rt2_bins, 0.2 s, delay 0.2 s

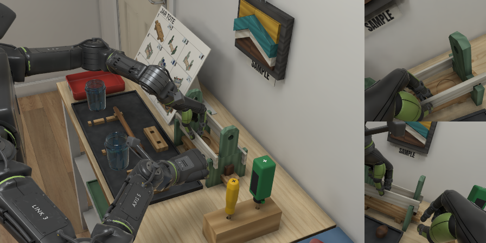R 504 -161 131, 34 44 -83, 90 9 42, 0, tips 15 37 124, 16 57 125, 6 43 74, -10 40 66, -21 39 60. L 576 8 112, 6 -20 -98, -98 -19 -2, 3, tips 15 -37 124, 24 -53 126, 6 -55 125, -10 -43 56, -22 -42 51. Base. Camera 167 -993 916, 28 77 -57, 94 -33 2

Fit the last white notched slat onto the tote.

0 128 128 128 128 128 128 255 128 128 128 128 128 128 128 128 128 128 128 128 128 128 128 128 128 126 128 128 128 255 128 128 128 128 128 128 128 128 128 128 128 128 128 128 128 128 128 128
